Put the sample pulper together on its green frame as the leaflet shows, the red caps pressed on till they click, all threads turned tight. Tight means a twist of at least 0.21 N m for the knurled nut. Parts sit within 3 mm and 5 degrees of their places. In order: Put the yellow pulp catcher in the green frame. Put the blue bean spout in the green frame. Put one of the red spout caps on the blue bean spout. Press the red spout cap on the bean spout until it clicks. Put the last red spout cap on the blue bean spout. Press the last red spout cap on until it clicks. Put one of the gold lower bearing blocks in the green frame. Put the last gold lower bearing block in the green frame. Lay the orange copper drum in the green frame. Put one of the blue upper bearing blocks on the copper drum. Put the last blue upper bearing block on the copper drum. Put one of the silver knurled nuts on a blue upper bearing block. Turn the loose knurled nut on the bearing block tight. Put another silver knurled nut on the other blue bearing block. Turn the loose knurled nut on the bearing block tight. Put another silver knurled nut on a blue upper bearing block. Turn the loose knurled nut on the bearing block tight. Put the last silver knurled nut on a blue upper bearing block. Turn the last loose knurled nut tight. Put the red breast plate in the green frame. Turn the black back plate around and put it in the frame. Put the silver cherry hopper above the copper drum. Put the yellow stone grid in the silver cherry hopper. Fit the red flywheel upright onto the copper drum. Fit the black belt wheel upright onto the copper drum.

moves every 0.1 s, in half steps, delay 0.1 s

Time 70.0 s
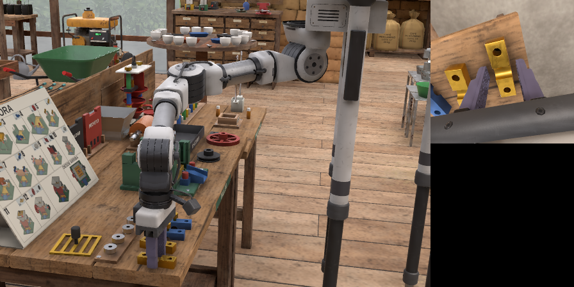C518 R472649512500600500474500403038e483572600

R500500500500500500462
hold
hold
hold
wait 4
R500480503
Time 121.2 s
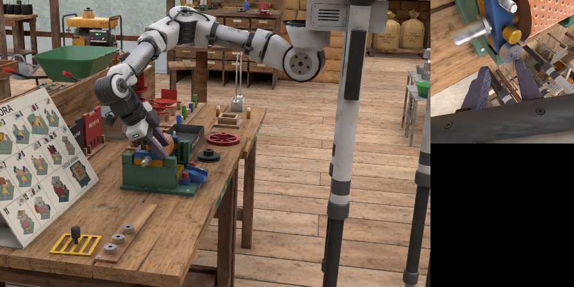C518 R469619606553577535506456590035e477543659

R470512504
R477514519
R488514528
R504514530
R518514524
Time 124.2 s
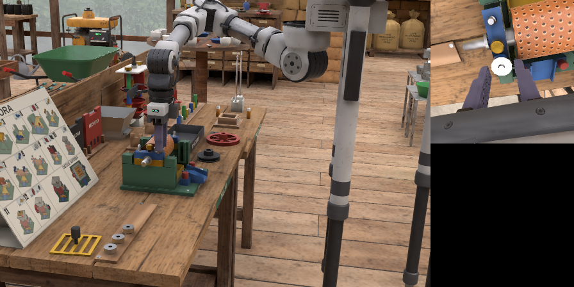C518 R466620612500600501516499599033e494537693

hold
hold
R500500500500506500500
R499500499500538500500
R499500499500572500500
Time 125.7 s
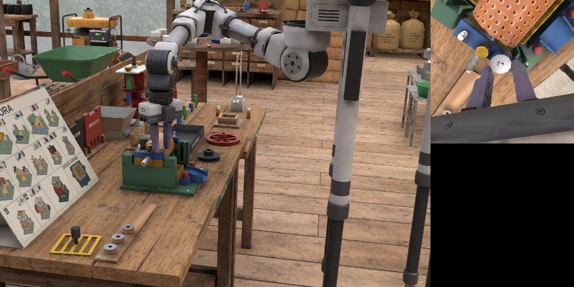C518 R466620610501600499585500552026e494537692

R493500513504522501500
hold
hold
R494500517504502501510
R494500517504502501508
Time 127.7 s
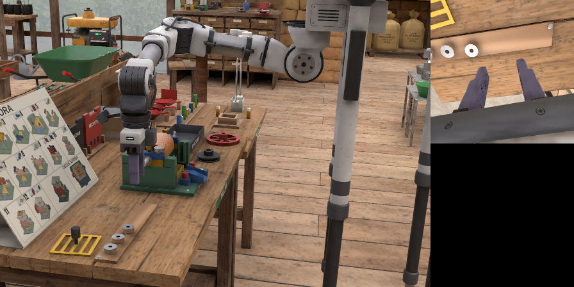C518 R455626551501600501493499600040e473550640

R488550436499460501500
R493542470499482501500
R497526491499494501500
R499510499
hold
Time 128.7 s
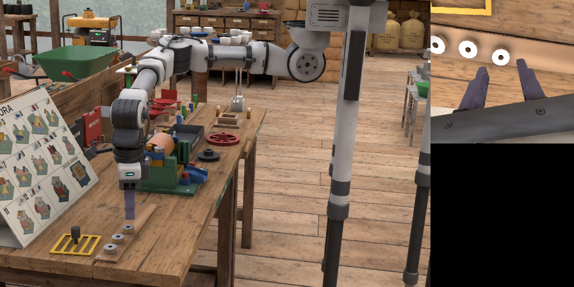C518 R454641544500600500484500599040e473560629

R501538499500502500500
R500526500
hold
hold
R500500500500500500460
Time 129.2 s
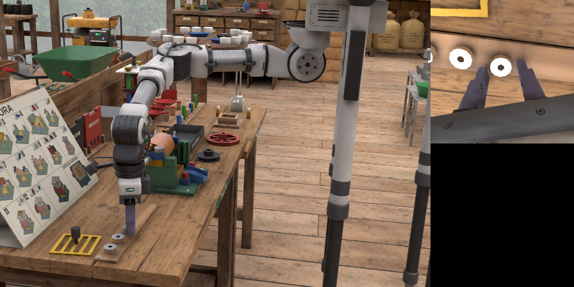C518 R454646544500600500484500599040e473563629

hold
hold
hold
hold
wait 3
R499476501
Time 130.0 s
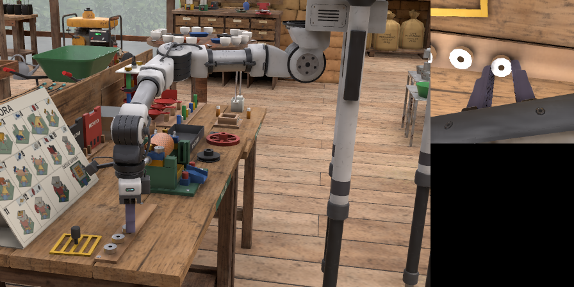C518 R454646544500600500484500599025e473563629

R499446504
R504416518500496500500
R508400540500492500500
R512402564500490500500e502448574
R516414585501486499500
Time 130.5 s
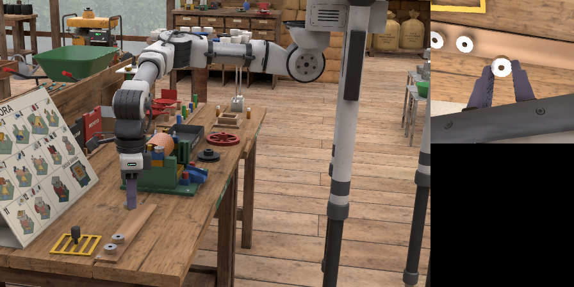C518 R456624552499600500479500598025e473551639

R518432602501482499500
R519448612501480499500
R521460619501480499500
R521470622501480499500
R521478622501480499500
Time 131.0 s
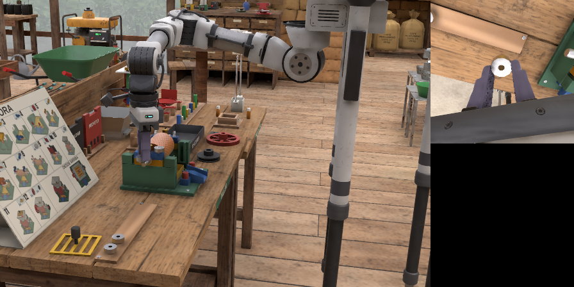C518 R460611579500600500464500593025e480542670

R522482623501478499500
R522488626501478499500
R521490625500478500500
R522492623500478500500e579510602
R522494623501478499500
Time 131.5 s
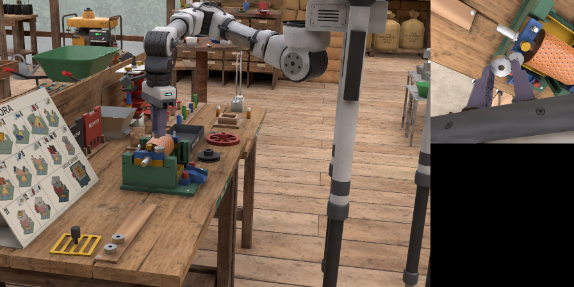C518 R467607616499600500444500583025e498541700

R521498625501480499500
R521502625501480499500
R519510615501480499500
R518518599501484499500
R512528564501490501500
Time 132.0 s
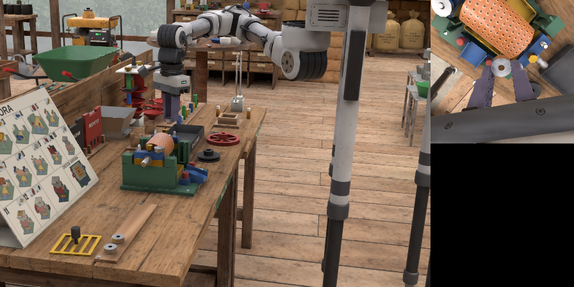C518 R472608645500600500431500572025e524545720

R505530528501494501500
R500520508
hold
R500500500
hold
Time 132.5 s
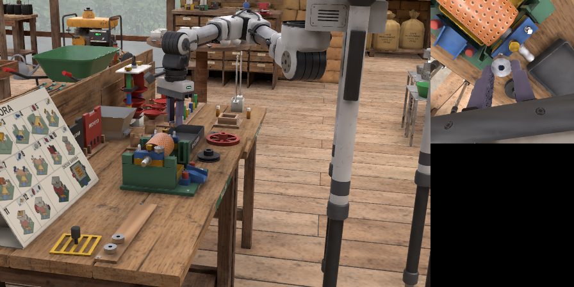C518 R473613651500600501428499569025e527547722

hold
R500506500499500499500
R501512499
R501518499
R501520499
R500522500
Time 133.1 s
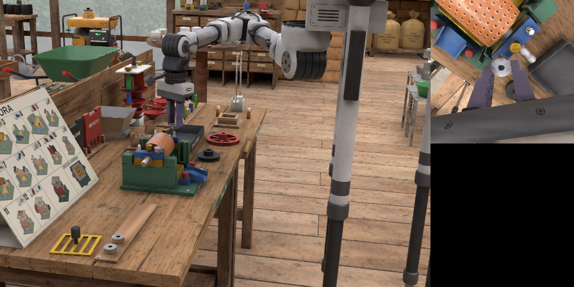C518 R474616651501600500428500569025e527549723

R500524500500508500500
R501516499500546500500
R500504497500588500500e499496499
R500502497500608500500
R500502497500612500500
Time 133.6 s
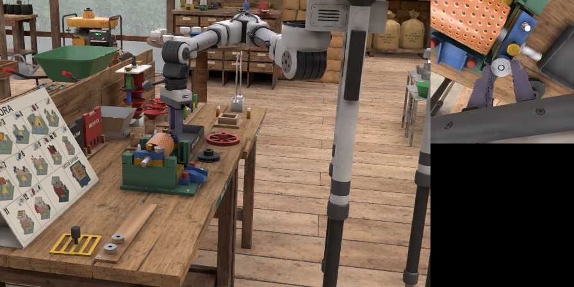C518 R474619651501600500464500593025e526549722

R500502497500612500500e497490497
R499502496500612500500
R497498497500612500500
R497496497500604500500
R497496500500566500500e499496499
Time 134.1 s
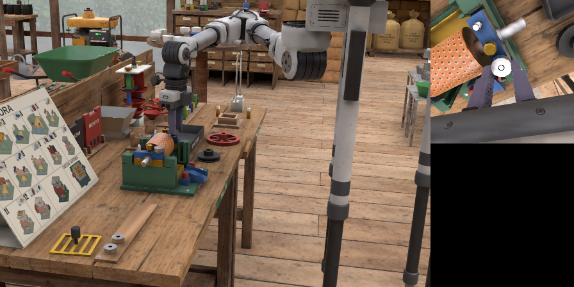C518 R474619649501600500569500572025e525545721

R499496501500524500500
hold
hold
R500496503500500500510
R500496503500500500508
hold
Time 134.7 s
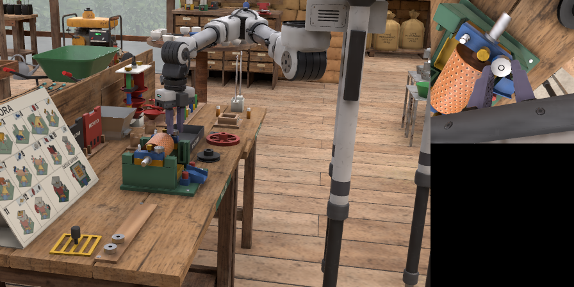C518 R473619649501600500577500564032e526546721

hold
R500498500501482501500
R500494500501452501500
R503490503487442496500
R506490503466452485500
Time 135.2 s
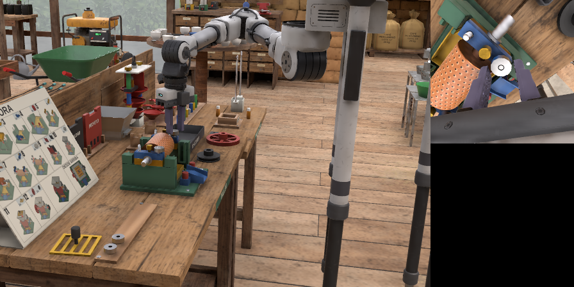C518 R474617650502600497557501582033e527547722

R506494506451462478500
R506498506447466476500
R506502506445466475500
R506508503445466475500e496588496
R500514506459474481500e487574490
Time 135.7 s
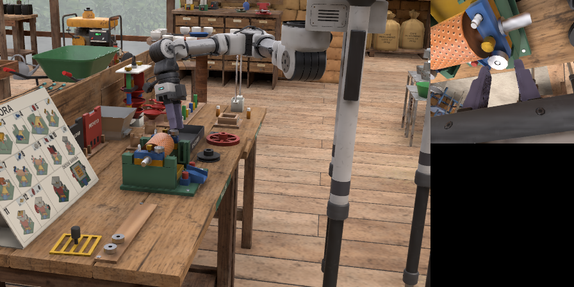C518 R475617651531584455531535588033e533569726

R488520511480488491500
R488516517496496499500
R494514525
R505512528
R521512522
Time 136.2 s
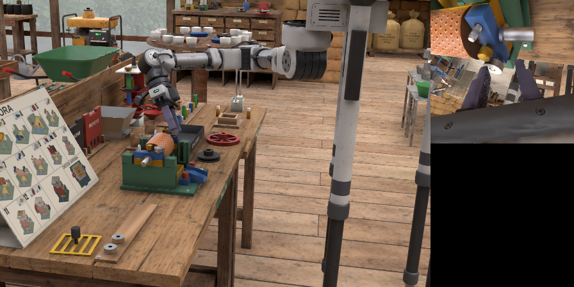C518 R474619654537577449527544586036e533575725

R528512506
R527512491
R517512478
R503512472
R489512474
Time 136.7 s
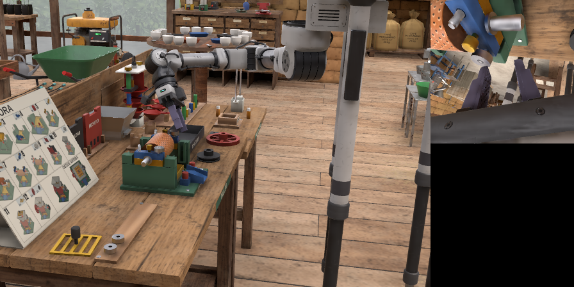C518 R479619653537578449527544586034e536575726

R476512484
R472512500
R473512515
R485512525506502500500
R501512530
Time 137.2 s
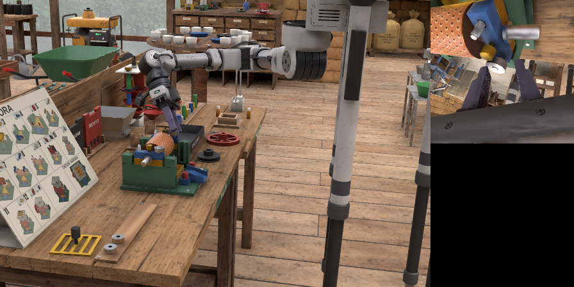C518 R474619653537577449527544586035e531574724

R515512524
R527512513
R530512499
R526512483
R510512473
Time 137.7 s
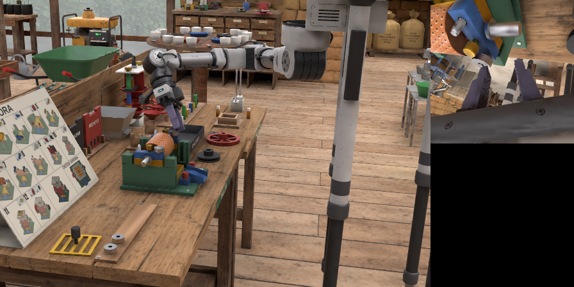C518 R478619656536578449528544586034e537574726

R495512472
R482512478
R472512491
R472512508
R478512521
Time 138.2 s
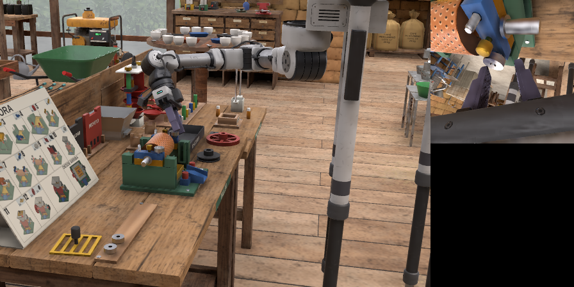C518 R475619651537577449527543586034e531574724

R494512528
R508512528
R522512520
R528512506
R527512491
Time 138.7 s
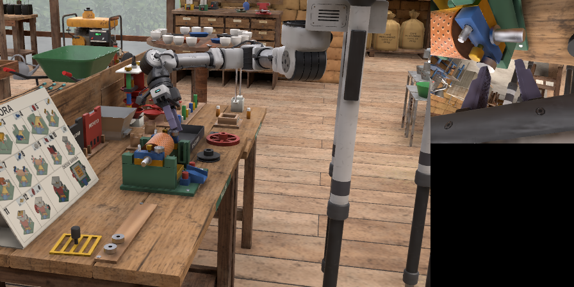C518 R477619656537578449528544586035e536574726

R519512476
R503512472
R488512473
R476512484
R472512500
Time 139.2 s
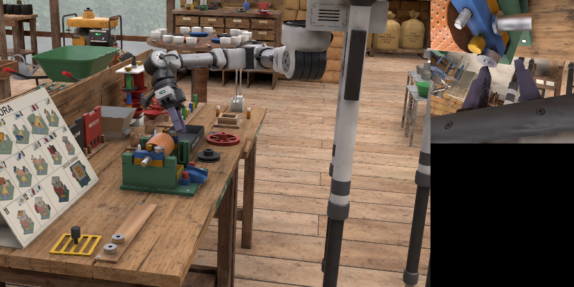C518 R477619651537578449527543586034e533574725

R476512515
R485512525
R500512528e513502504
R517512526e524506507
R527512516
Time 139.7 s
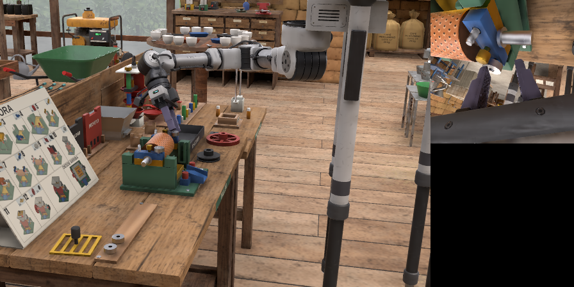C518 R475619655537577448527544585036e534575725

R530512499
R524512485
R516512473
R500512472
R485514476
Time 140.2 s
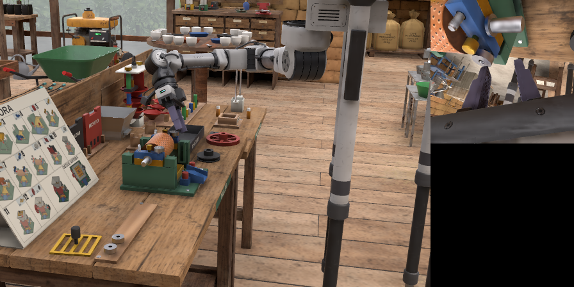C518 R478619653536578449528543586033e535575726

R480508486
R486498494
R493492498511488512500
R496488501523464533500
R496492501532446547500
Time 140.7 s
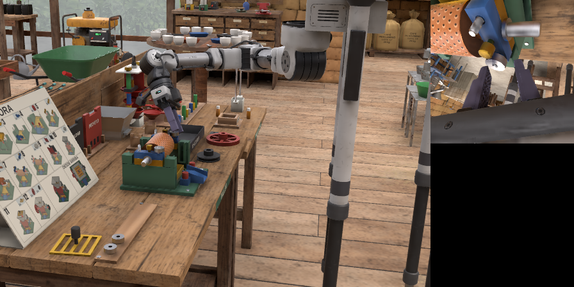C518 R475618651534585460512538592033e530570724

R494496500535440550500
R493502498533440549500
R494504497532440550500
R494508497523436541500
R496510501511432520500
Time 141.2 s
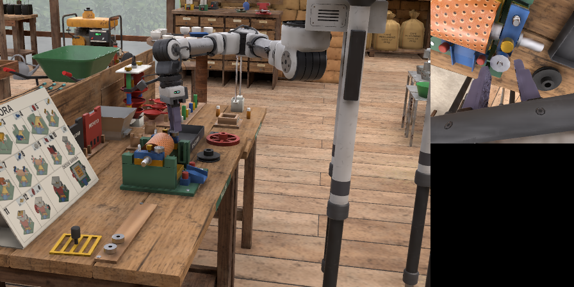C518 R474618651502600499448502585033e527559723

R497510503503444503483
R499506501
R500502500500494500500
hold
hold
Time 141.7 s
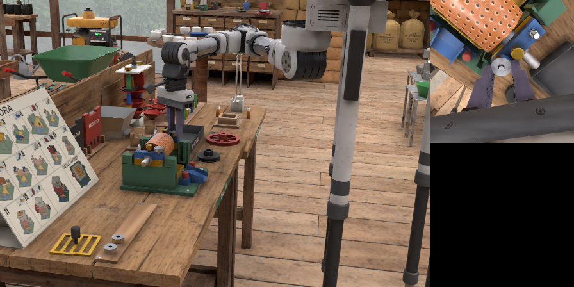C518 R474620651501600501428500569025e526559723

hold
R500500500500522500500e500506500
R501500499500558500500
R501500499500584500500
R500500497500590500500
R500500497499572501500
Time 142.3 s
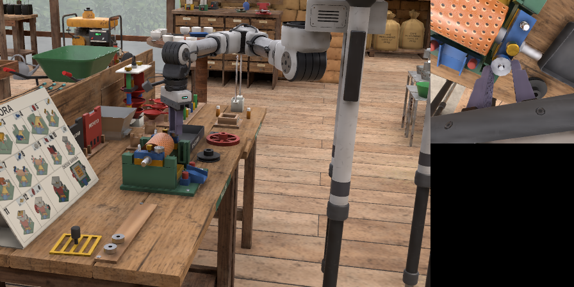C518 R474620651501600501464500593027e526559723

R494500497499538501500
hold
hold
R490500498500540506500e500508500
R490500498501572504500
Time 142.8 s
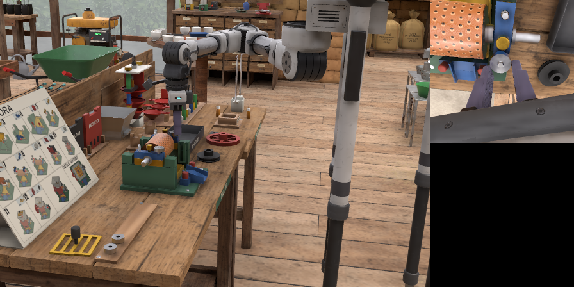C518 R476620650502600500498500600026e526559723

R487500498500556503500
hold
hold
R482500504501504507500
hold
R483500505501504507510
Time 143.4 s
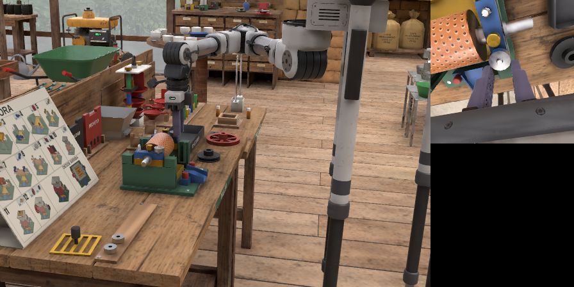C518 R476619649503600500521499598025e526559723

R483500505501504507508
hold
hold
hold
R497502500500500503500
R501496499
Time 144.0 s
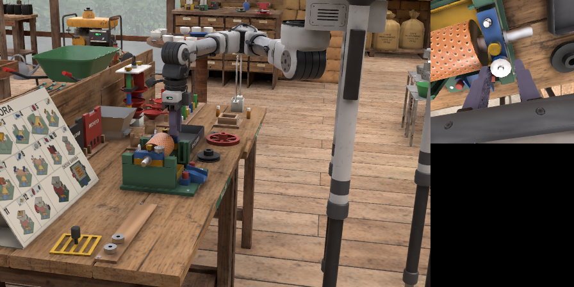C518 R474619650501600500522500597033e526559723

R499480496
R496466484500496500507
R490462449500488500500
R482468409500480500500
R475480385500474500500
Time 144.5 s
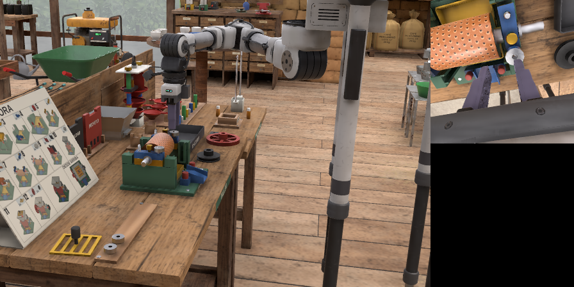C518 R471611636500600500512500599038e516555717

R474488375500470500500
R474492372500470500500
R472496371499470501500e404506398
R472500371499470501500e414508391
R474502372497472500500
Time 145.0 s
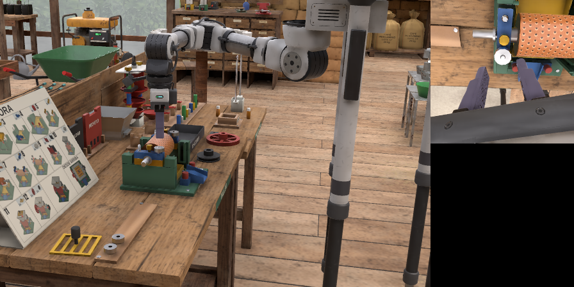C518 R463610601500600501483500599040e488553691

R474504372499472501500
R472506371499470501500
R471508372499470501500
R472512374499470501500
R472516374499470501500
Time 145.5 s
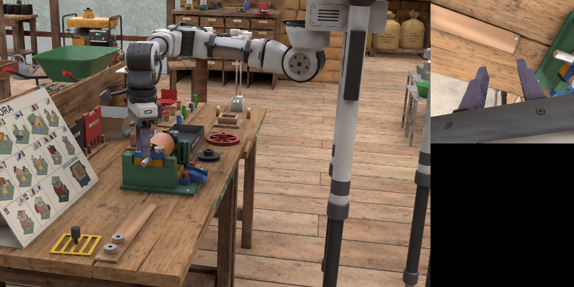C518 R456612566500600500457500590040e475554658

R472522374500472500500
R472532376500472500500
R472544382499472501500
R475562399497476503500
R480574422497482503500
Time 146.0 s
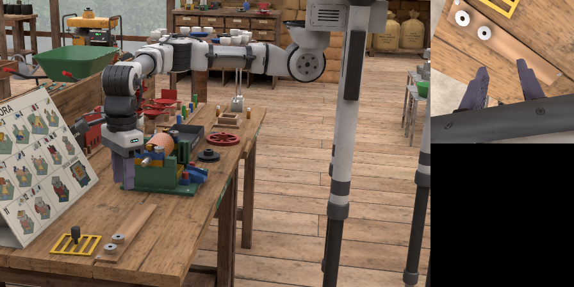C518 R450624535501600500436501577040e474560623

R485568456500490503500
R492550483500496503500
R494528500
hold
R499502501
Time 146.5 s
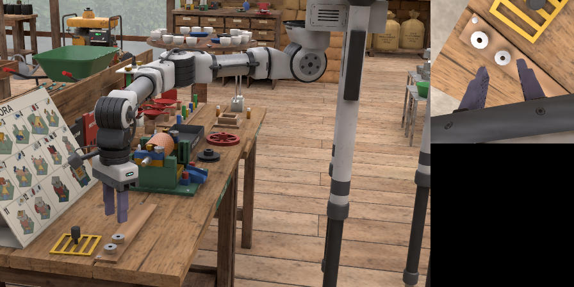C518 R448633531500600500433500575040e476566616

hold
R500502500
R500512500500508500500
R500528500500516500500
R500544500500518500500
R499554501500516500500
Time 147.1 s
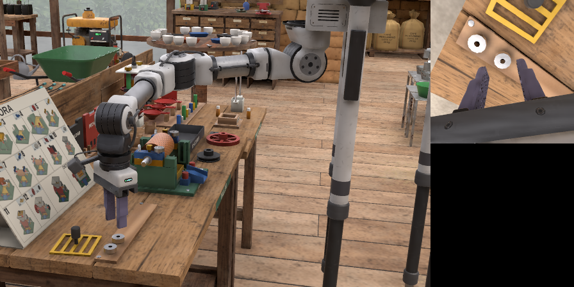C518 R448640531500600500442500581040e476569616

R499544501500510500500
R500528500
R500514500
hold
hold
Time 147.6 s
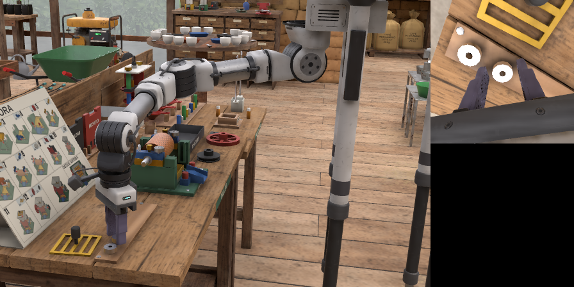C518 R448646531500600500444500583040e477572615

R500498500500500500460
hold
R500500500
hold
hold
hold
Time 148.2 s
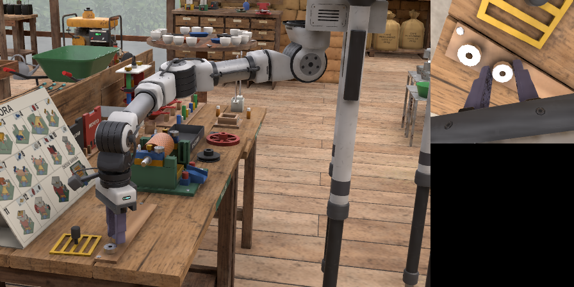C518 R448646531500600500444500583027e477572615

hold
hold
R500480503
R501458513
R502440542500496500500e485478551
R503434572500494500500e482472585
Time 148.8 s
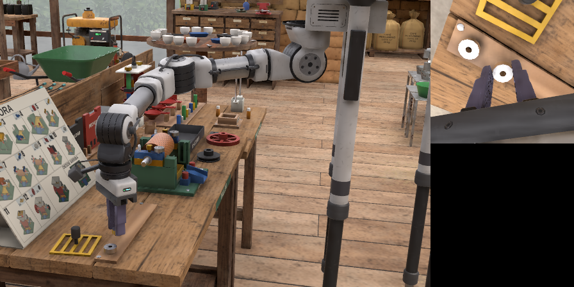C518 R449638535499600500443499582027e475569621

R500438595500494497500
R501442605500492497500
R504448610501492499500
R504452613501492499500
R504456613501492499500
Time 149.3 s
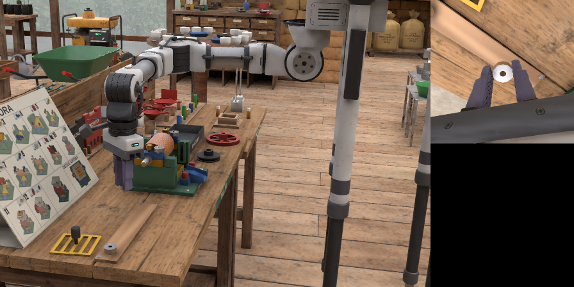C518 R449623563500600500438500578027e473560650

R502456615500492500500
R504458616500492500500
R504460616501490499500
R502466617501490499500
R502470615501492499500e547490594
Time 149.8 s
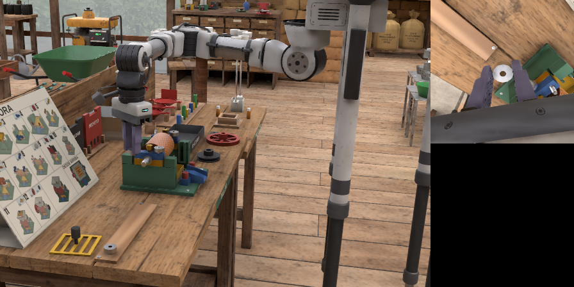C518 R450611597500600500431500572027e481554679

R502482606501494499500e547500583
R503496589501494499500
R500514555
R501524524501498501500
R498518507
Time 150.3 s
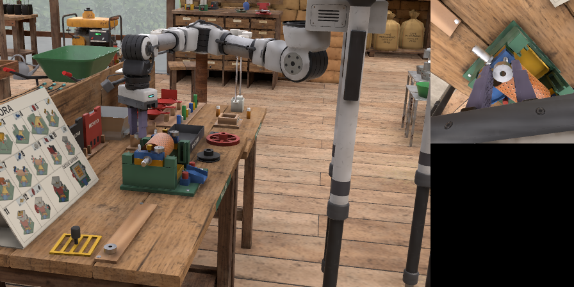C518 R451613614500600500428500570027e490555694

R499506501
hold
hold
R500504500499500499500
R499508501
R499514501
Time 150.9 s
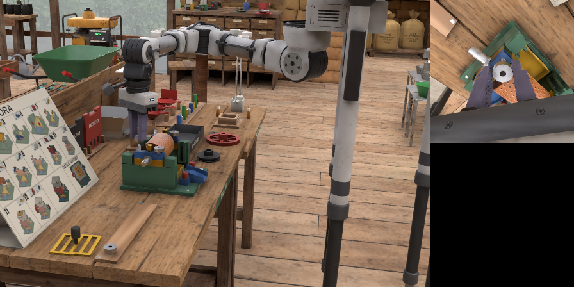C518 R451614614500600500428500570027e491556694

R500520500
R501524499
R500524500500506500500
R499514501500546500500
R499504504500588500500
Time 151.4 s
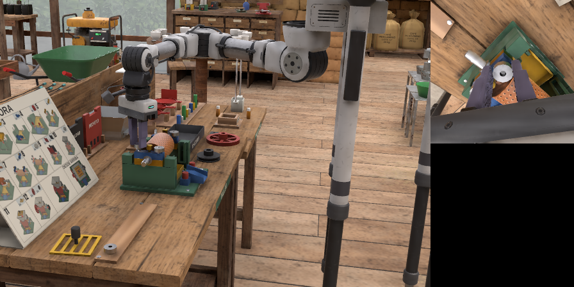C518 R451619614500600500433500574027e490558695

R499502504500608500500
R499502504500612500500e501498501
R500502506500612500500
R500502506500612500500
R500500506500612500500e501498501
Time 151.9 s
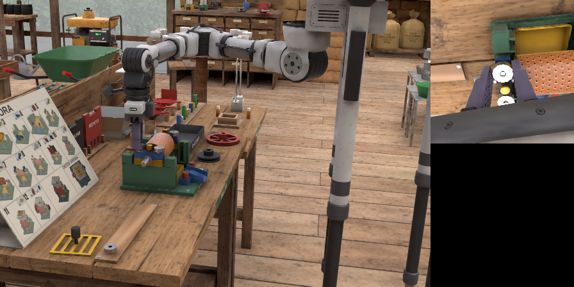C518 R450619615500600501526499596027e491557695

R501496504500604500500
R501496504500564500500
R500496503500524500500
hold
hold
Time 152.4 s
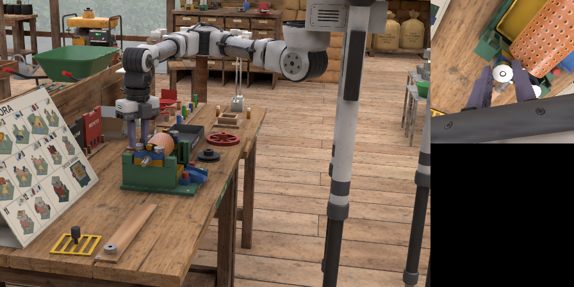C518 R451619616500600501577499564027e491557695

R499496501500498500510
R500496503500498500506
hold
hold
R501498501503494500500
R499496499500468500500
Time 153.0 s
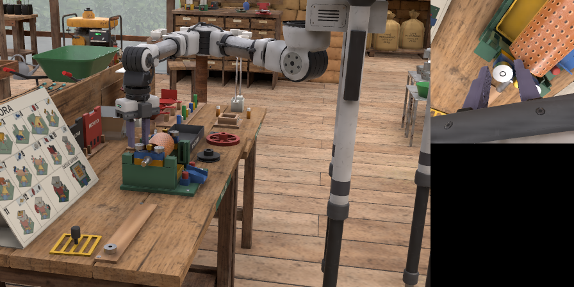C518 R451619616500600501574499567033e491556695

R497492497503444500500
R497490497523444506500
R497490494542456518500
R494494491552464525500
R493498493553466526500
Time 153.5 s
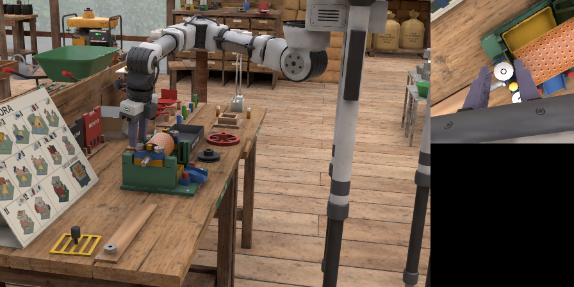C518 R450617615486596525542482589033e485547684

R493504496553466526500
R496510496551470523500
R507516490531482515500
R516518485510494504500
R512516478
